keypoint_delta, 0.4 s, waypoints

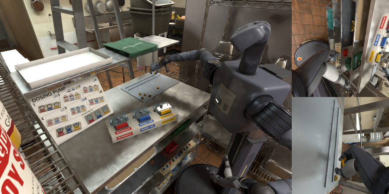R 67 713 1482, -9 83 55, -99 0 -17, 15, tips 15 25 125, 15 68 126, 6 44 74, -10 40 66, -21 39 60. L 333 719 492, -4 5 100, 51 -86 7, 96, tips 15 12 123, 21 -106 124, 4 -106 125, -13 -107 122, -28 -104 102. Base. Camera 771, -1 56 83, 100 1 0

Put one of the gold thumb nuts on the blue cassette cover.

R517510582498496506490496502t500501500i500500500m500500500r500500501l501500500 L500500500 B500500500
